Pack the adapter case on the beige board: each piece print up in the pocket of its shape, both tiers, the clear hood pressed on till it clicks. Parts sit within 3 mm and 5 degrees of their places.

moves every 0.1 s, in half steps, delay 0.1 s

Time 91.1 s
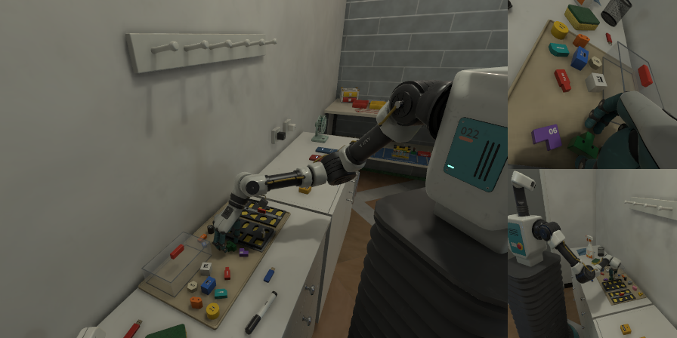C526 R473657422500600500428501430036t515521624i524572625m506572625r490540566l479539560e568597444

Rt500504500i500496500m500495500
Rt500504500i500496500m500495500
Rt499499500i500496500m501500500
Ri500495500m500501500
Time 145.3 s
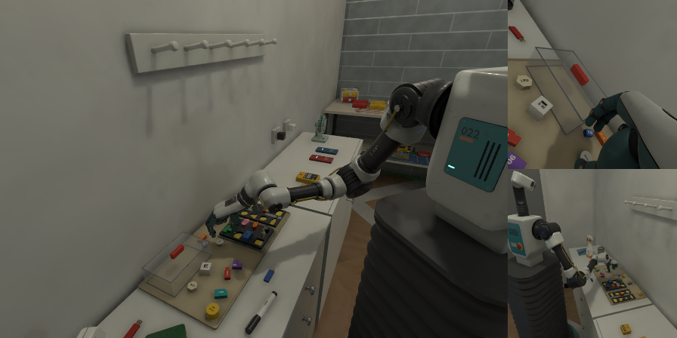C526 R468641418482598500402482489044t515517625i524576625m507576625r490540566l479539559e579605436

R482494466513438505500
R482494466515438505500
R484492466514438503500
R484492466513438501500
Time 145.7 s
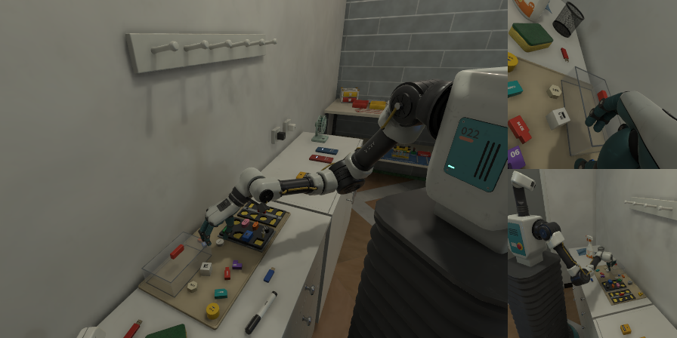C526 R464641411479598501417483446044t515517625i524576625m507576625r490540566l479539559e573602438

R484492466513438501500
R481492464513438501500
R483492464513438501500
R483494464516438502500
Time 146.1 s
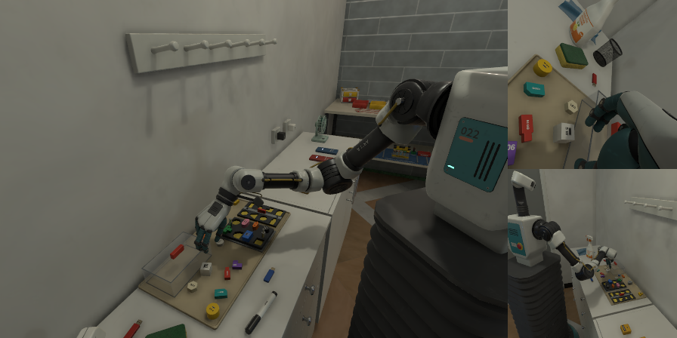C526 R460640404477597501449489415044t515517625i524576625m507576625r490540566l479539559e562600435

R484500466518438501500
R487522473515450500500
R492552481510468503500
R501558491504486505500
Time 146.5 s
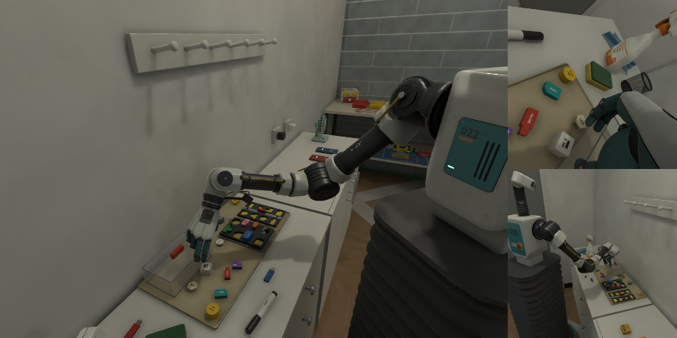C526 R456643398476597502486499401044t515517625i524576625m507576625r490540566l479539559e549598424

R503532497502496504500
hold
hold
hold
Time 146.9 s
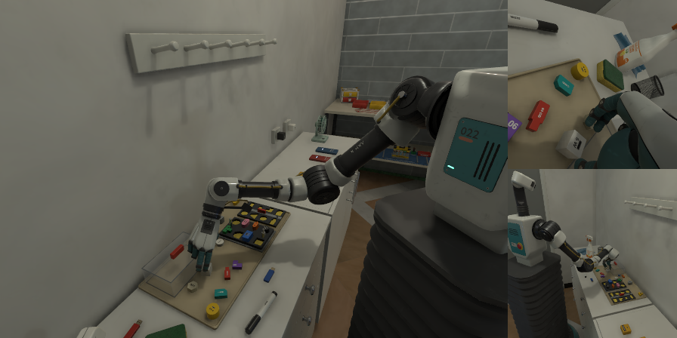C526 R456650397474597503490500401044t515517625i524576625m507576625r490540566l479539559e548599420

hold
R502512499
R502526499
R502528499
R504520498
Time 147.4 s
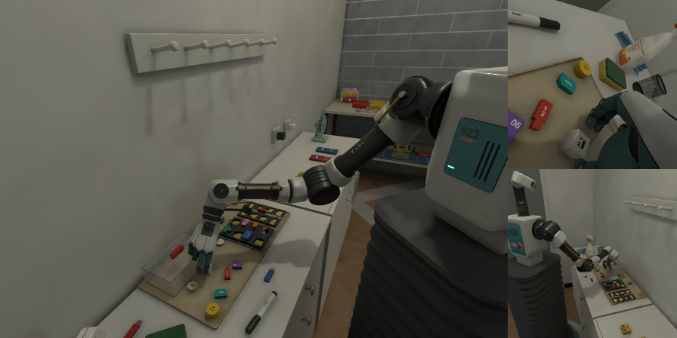C526 R456653397474597503489500401044t515517625i524576625m507576625r490540566l479539559e547599419

R504510498
hold
hold
hold
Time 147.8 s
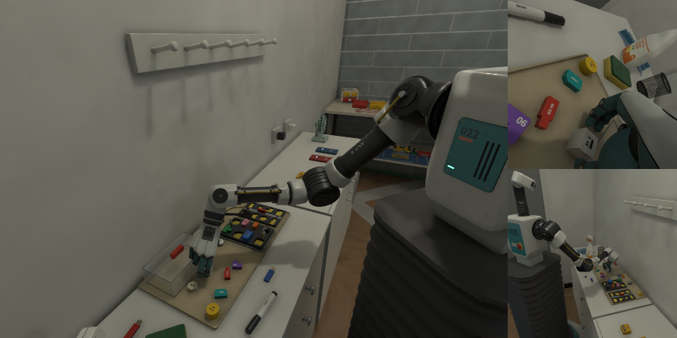C526 R456656397474597503489500401044t515517625i524576625m507576625r490540566l479539559e547599418

hold
hold
R503496501
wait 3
Rt500506500i500496500m500495500
hold
